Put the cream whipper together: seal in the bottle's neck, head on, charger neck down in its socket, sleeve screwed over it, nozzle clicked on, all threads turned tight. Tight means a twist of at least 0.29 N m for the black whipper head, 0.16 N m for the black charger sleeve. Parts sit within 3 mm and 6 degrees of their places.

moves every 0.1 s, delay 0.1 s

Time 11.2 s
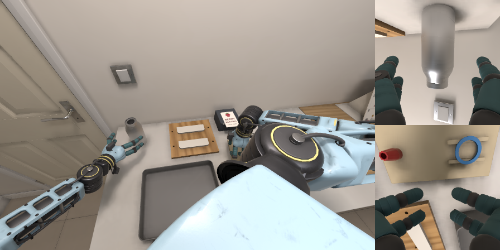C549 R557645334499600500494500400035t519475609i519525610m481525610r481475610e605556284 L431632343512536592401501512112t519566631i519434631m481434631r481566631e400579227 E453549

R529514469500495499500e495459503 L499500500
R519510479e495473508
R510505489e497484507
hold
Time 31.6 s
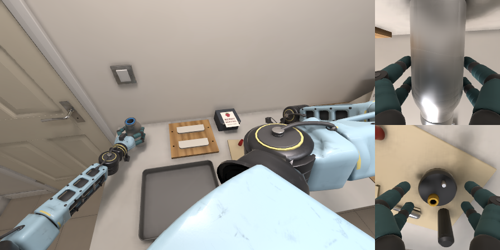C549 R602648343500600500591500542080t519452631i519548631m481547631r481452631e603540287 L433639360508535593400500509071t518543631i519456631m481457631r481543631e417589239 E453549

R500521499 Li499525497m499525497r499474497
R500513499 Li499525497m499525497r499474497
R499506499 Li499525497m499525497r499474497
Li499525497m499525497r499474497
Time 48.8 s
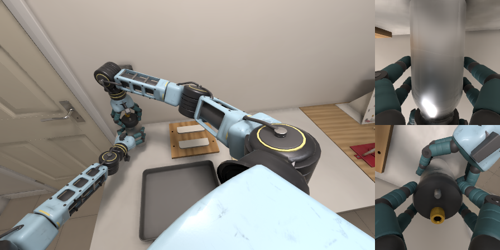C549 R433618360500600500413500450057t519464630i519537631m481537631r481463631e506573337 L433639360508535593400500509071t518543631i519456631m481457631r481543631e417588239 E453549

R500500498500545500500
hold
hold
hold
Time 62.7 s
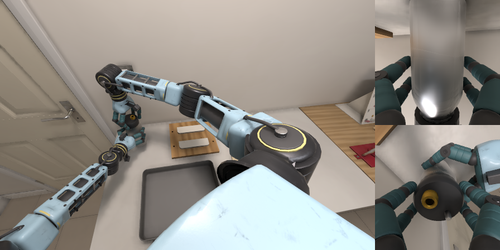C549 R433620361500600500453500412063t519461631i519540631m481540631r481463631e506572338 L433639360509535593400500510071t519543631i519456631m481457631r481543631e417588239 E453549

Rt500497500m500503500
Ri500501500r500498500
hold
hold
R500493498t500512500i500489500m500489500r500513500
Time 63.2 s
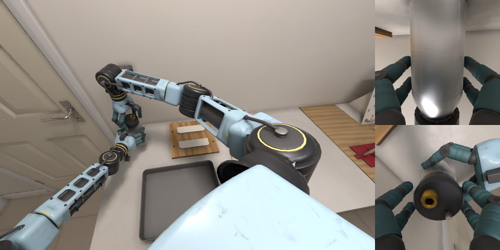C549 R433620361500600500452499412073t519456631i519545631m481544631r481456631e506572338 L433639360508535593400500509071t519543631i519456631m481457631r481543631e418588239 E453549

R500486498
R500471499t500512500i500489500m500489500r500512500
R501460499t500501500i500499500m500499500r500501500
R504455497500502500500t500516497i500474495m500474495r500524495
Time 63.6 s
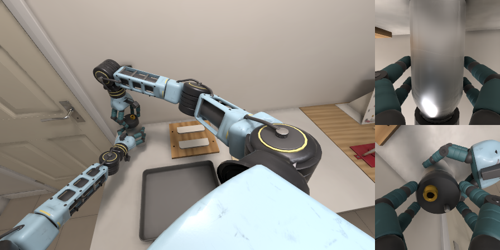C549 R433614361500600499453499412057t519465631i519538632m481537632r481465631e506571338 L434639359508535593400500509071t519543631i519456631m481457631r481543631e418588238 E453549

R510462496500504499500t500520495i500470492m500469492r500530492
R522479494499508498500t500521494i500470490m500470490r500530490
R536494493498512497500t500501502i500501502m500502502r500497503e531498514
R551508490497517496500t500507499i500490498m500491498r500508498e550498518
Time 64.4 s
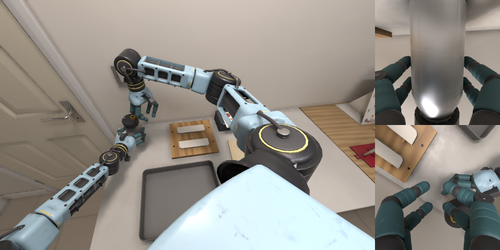C549 R460608356505600495428500431022t519480631i519518630m481518630r481482630e528566346 L433639360508535593400500509071t519543631i519456631m481457631r481543631e418588239 E453549

R574521485493525495500
R574521484492526495500
R574521483493527496500
R574521483493528497500
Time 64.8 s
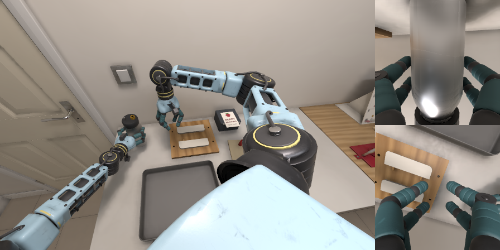C549 R485615351506599486410499456026t519479631i519521631m481521631r481479631e553567344 L433639360508535593400500509071t519543631i519456631m481457631r481543631e417588239 E453549

R574521483493530497500
R574520482493532498500
R574520481493534499500
R574520480493536500500
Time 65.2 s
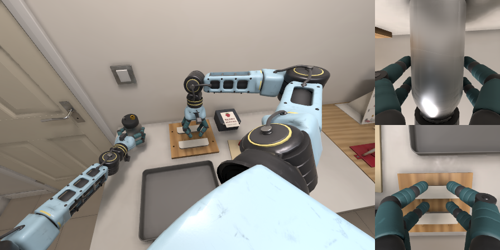C549 R511623345502597477400499491026t519479631i519521631m481521631r481479631e578556333 L433639360508535593400500509071t519543631i519456631m481457631r481543631e417589239 E453549

R574520479494537500500e537450447
R573520478494539501500e528456446
R573520477495541501500e522463446
R573520477495543502500e516470448
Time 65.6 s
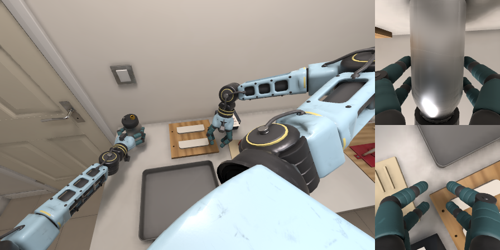C549 R536630337488595472407499536027t519479631i519521631m481521631r481479631e592538315 L433639360508535593400500509071t519543631i519456631m481457631r481543631e417588239 E453549

R573519476496544502500e513478450
R572519475497544502500e509484455
R571519474497544503500e504486466
R571520475497543503500e501489478
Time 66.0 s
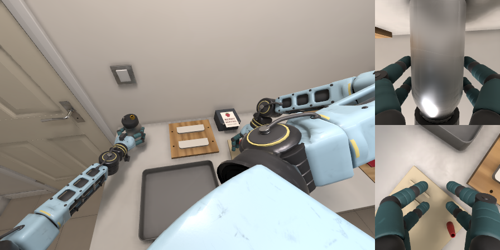C549 R561637330471593478439499579027t519479631i519521631m481521631r481479631e597529297 L433639360508535593400500509071t519543631i519456631m481457631r481543631e417588239 E453549

R569519477498542503500e501495486
R562516479498537502500e502501490
R551513482499531501500e503505492
R536509486500522501500e503505495
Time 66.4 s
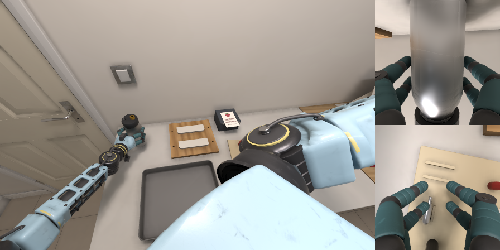C549 R584643322459591493483500599027t519479631i519521631m481521631r481479631e598526290 L433639360508535593400500509071t519543631i519456631m481457631r481543631e417589239 E453549

R523506491500514500500
R511503495500507500500
hold
hold
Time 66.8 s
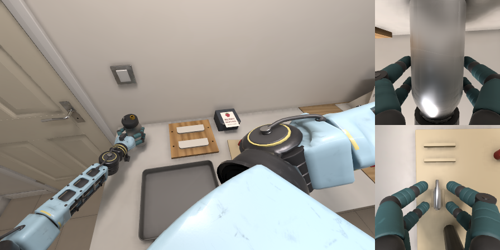C549 R592646320458591500501500600027t519479631i519521631m481521631r481479631e599528288 L433639360508535593400500509071t519543631i519456631m481457631r481543631e417589239 E453549

hold
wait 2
R498500499
hold
hold
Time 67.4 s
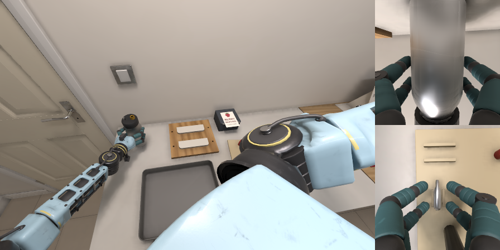C549 R592646320458591500501500600027t519479631i519521631m481521631r481479631e599528288 L433639360508535593400500509071t519543631i519456631m481457631r481543631e417589239 E453549

hold
R500503499
R500509499
R500516499
R500520500
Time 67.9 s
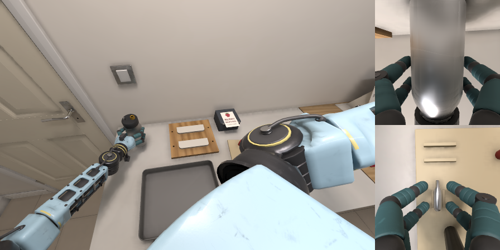C549 R592647320458591500501500600027t519479631i519521631m481521631r481479631e599529288 L433639360508535593400500509071t519543631i519456631m481457631r481543631e417589239 E453549

R500519499
R499514499
R499507499
hold
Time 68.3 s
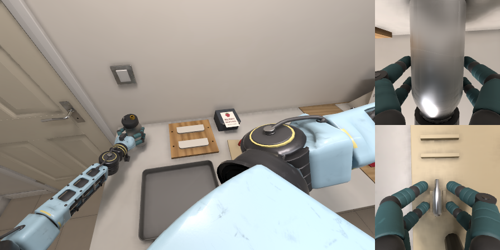C549 R592654320458591500501500600027t519479631i519521631m481521631r481479631e601535290 L433639360508535593400500509071t519543631i519456631m481457631r481543631e417589239 E453549

hold
hold
Rt500505500i500495500m500495500r500504500
hold
Rt500505500i500495500m500495500r500505500
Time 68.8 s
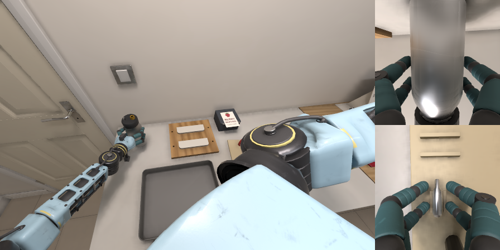C549 R592655320458591500501500600022t519481631i519519631m481520631r481480631e601535291 L433639360508535593400500509071t519543631i519456631m481457631r481543631e417589239 E453549

Rt500505500i500495500m500495500r500504500
Rt500505500i500495500m500495500r500504500
Rt500505500i500495500m500495500r500504500
Rt500505500i500495500m500499500r500499500
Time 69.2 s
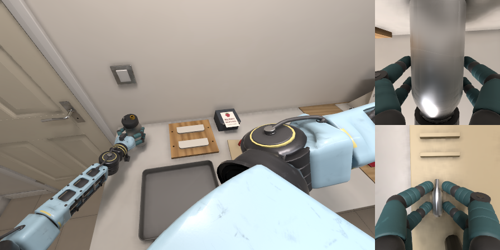C549 R592654320458591500501500600010t519487631i519513631m481516632r481484631e601535291 L433639360508535593400500509071t519543631i519456631m481457631r481543631e417589239 E453549

Rt500505500i500495500r500499500
Rt500505500i500495500m500500499
Rt500505500i500495500
Rt500501499i500498499m500497499r500503499
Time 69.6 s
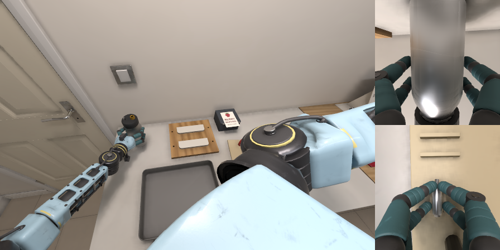C549 R592654320458591500501500600000t519493631i519508631m481516631r481483631e601535291 L433639360508535593400500509071t519543631i519456631m481457631r481543631e417589239 E453549

Rt500504497i500494496m500491497r500508497
Rt500502498i500496497m500493498r500506498
Ri500497498 Lt499484499i501524497m501525497r501475496
Ri500497499
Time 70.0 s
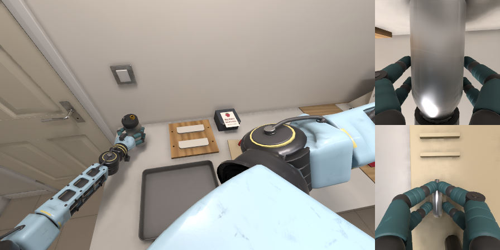C549 R592655320458591500501500600000t519494630i519507630m481515631r481485631e601535291 L433639360508535593400500509071t518543631i519456631m481457631r481543631e417589239 E453549

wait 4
R500500498
hold
R501500498
hold
hold
R500494499
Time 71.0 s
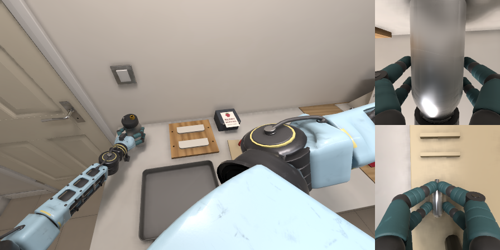C549 R592655320458591500500500600000t519494630i519507630m481515631r481485631e601535291 L433639360508535593400500509071t518543631i519456631m481457631r481543631e417589239 E453549

R498488499500498500500
R491484503500492499500
R481483508500484498500
R467483516501472496500e486481526
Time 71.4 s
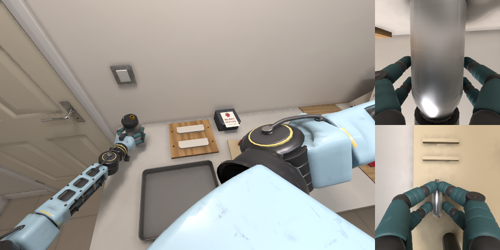C549 R591651320459591498495500600000t519494630i519507630m481515631r481484631e600532291 L432639360508535593400500509071t518543631i519456631m481457631r481543631e417589239 E453549

R454482522502461494500e480480535
R442479527503451493500e474478541
R434476530504444493500e470480543
R430475531506441494500e471485539
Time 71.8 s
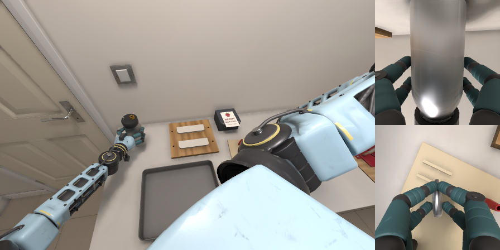C549 R575644328471594482449500586000t519494630i519507630m481514631r481484631e593524302 L432639360508535593400500509071t518543631i519456631m481457631r481543631e417588239 E453549

R428474532507439495500e474492534
R429474532509439497500e480501529
R429474532510440498500e486510527
R429474530512442500500
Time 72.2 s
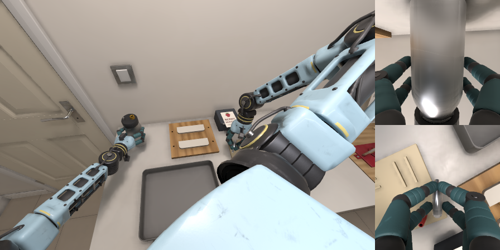C549 R551635339494597476404501528000t519494630i519507630m481514631r481484631e584520315 L433639360508535593400500509071t518543631i519456631m481457631r481543631e417588239 E453549

R428473528514445502500
R427473525516449505500
R427472521518453508500
R427472518519457512500
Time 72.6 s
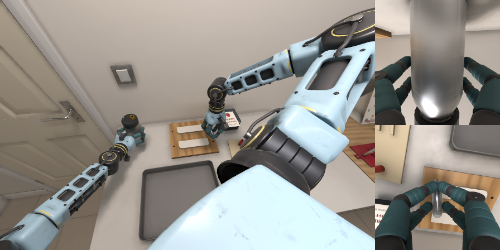C549 R526626349503600492407500462000t519494630i519507630m481514631r481484631e581527323 L433639360508535593400500509071t518543631i519456631m481457631r481543631e417588239 E453549

R427472515520461515500
R427473512520466519500
R427473510520469523500
R426473508519473526500
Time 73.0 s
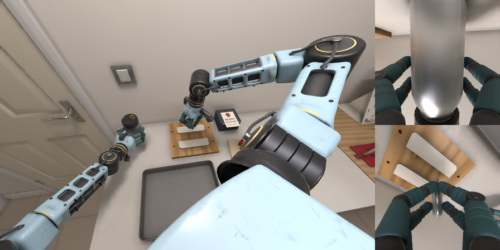C549 R500617356484598513434500425000t519494630i519507630m481514631r481484631e580539330 L433639360508535593400500509071t518543631i519456631m481457631r481543631e417588239 E453549

R426473506518475529500
R426474504516477532500
R426474504514478533500
R426474504512479534500
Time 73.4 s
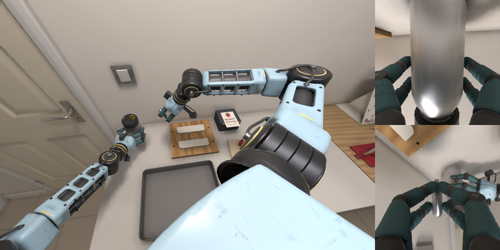C549 R474608359448582522460500408000t519494630i519507630m481514631r481484631e578555333 L433639360508535593400500509071t518543631i519456631m481457631r481543631e417588239 E453549

R428475505510480533500
R437479504508482530500
R448483503505485526500
R463492501503490519500
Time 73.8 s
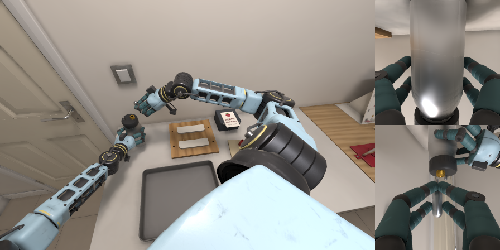C549 R449599361418555514483500401000t519494630i519507630m481514631r481484631e569578334 L433639360508535593400500509071t518543631i519456631m481457631r481543631e417588239 E453549

R476501500502494512500
R488509499501497507500
R495513498
R499512498
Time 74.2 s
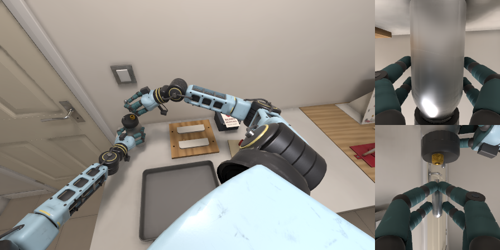C549 R441599361410543508491500400000t519494630i519507630m481514631r481484631e563586334 L433639360508535593400500509071t518543631i519456631m481457631r481543631e417588239 E453549

R500506498500500500500
hold
hold
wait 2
R500503498
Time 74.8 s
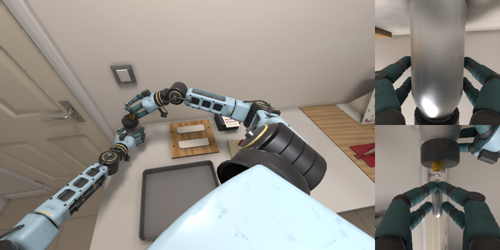C549 R441602361410542508491500400000t519494630i519507630m481514631r481484631e563587333 L433639360508535593400500509071t518543631i519456631m481457631r481543631e417588239 E453549

R500507497
R500510497
R500510497
R501510498
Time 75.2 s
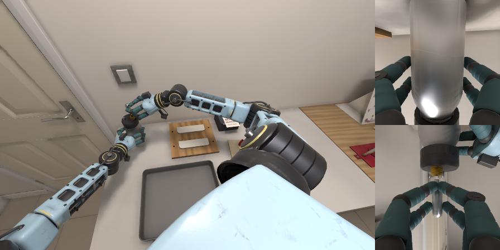C549 R441604361410542508491500400000t519494630i519507630m481514631r481484631e563588333 L433639360508535593400500509071t518543631i519456631m481457631r481543631e417588239 E453549

R501509498
R500508499
R500507499
R500505499
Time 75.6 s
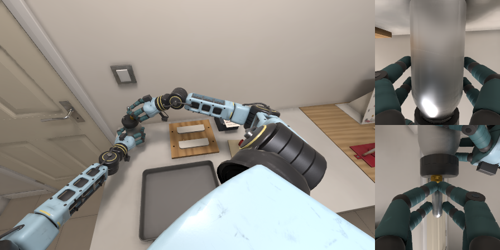C549 R441608361410542508491500400000t519494630i519507630m481514631r481484631e563589332 L433639360508535593400500509071t518543631i519456631m481457631r481543631e417588239 E453549

R500502498
hold
hold
hold
hold
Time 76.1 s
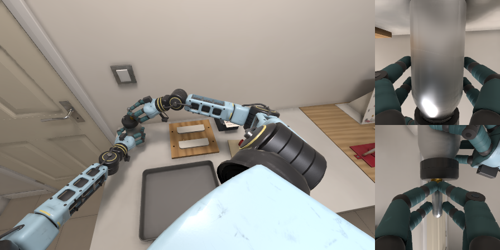C549 R441609361410542508491500400000t519494630i519507630m481514631r481484631e563589332 L433639360508535593400500509071t518543631i519456631m481457631r481543631e417588239 E453549

Rt500497500i500501500m500498499r500502499
Rt500489501i500510501m500504500r500496500
Rt500484501i500515501m500508500r500493500
Ri500514500m500508500r500493500
Ri500509500
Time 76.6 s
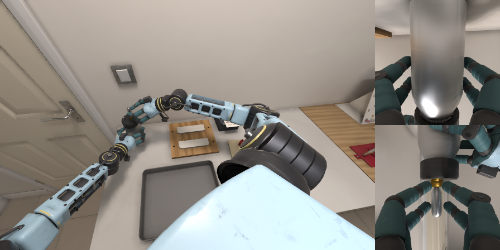C549 R441609361410542508491500400019t519482631i519517631m481519631r481480631e563589332 L433639360508535593400500509071t518543631i519456631m481457631r481543631e417588239 E453549

Ri500504500r500498500
Rm500501500
hold
hold
R505497498500500497500t500503499i500496499m500496499r500503499
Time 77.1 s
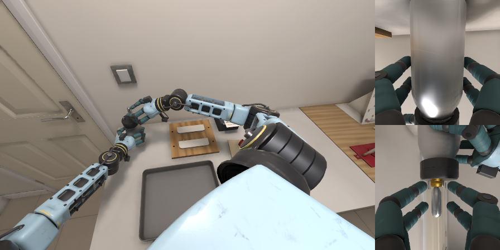C549 R441609361410542508491500400029t519477631i519523631m481523631r481477631e563589332 L433639360508535593400500509071t518543631i519456631m481457631r481543631e417588239 E453549

R511494498500500494500t500506498i500491498m500491498r500508498
R522491496499499490500t500502499i500497499m500497499r500502499
R532492495499497487500t500498501i500502501m500502501r500499501
R546497492499493486500
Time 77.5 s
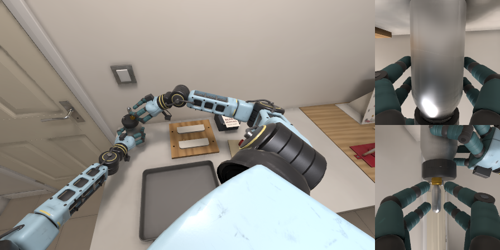C549 R446607360413549507492500400021t519481630i519518630m481518630r481481630e565586332 L433639360508535593400500509071t518543631i519456631m481457631r481543631e417588239 E453549

R556503489500490487500i500503501e538432500
R559506485500487489500e532402500 Lt501484499i499524497m499525497r499475497
R556507485500487489500e516393497 Li499524497m499525497r499475497
R558507489501488489500e509411488 Li499524497m499525497r499475497
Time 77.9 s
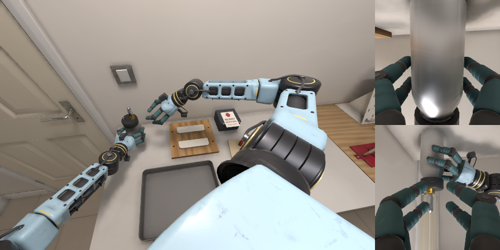C549 R464608356421562497504500400027t519478631i519521631m481522631r481479631e577563333 L433639360508535593400500509071t518543631i519456631m481457631r481543631e417588239 E453549

R564508489501488488500e511439479 Li499524497m499525497r499475496
R571508488502486488500 Li499525497m499525497r499475496
R575509486502485488500 Li499525497m499525497r499475496
R575510485503484487500 Li499525497m499525497r499475497
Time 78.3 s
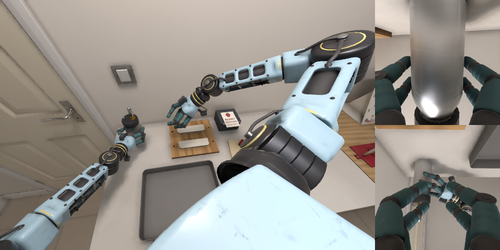C549 R487612352432572487519500402027t519478631i519521631m481522631r481478631e582536327 L433639360508535593400500509071t519543631i519456631m481457631r481543631e417588239 E453549

R574510484503484487500 Li499525497m499525497r499475497
R574511484504484487500 Li499525497m499525497r499475496
R574511484504484487500 Li499525497m499525497r499475496
R575511483505484487500
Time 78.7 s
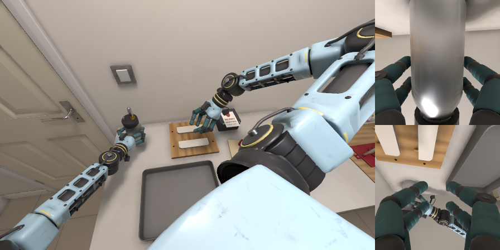C549 R513616347447582479537501407027t519478631i519521631m481522631r481478631e586526316 L433639360508535593400500509071t519543631i519456631m481457631r481543631e417588239 E453549

R575511483506484487500
R575511483506484488500
R574511483507484488500
R574511483507484488500
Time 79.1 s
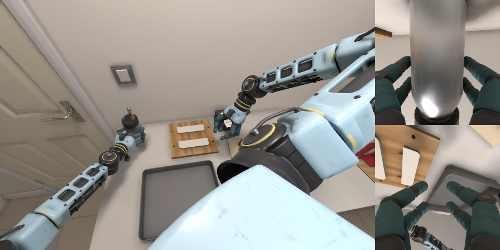C549 R540620341463590477553501415027t519478631i519521631m481522631r481478631e588519306 L433639360508535593400500509071t519543631i519456631m481457631r481543631e417588239 E453549

R574511483508484488500
R575511483508484489500
R575511483509484489500
R575511483509484490500
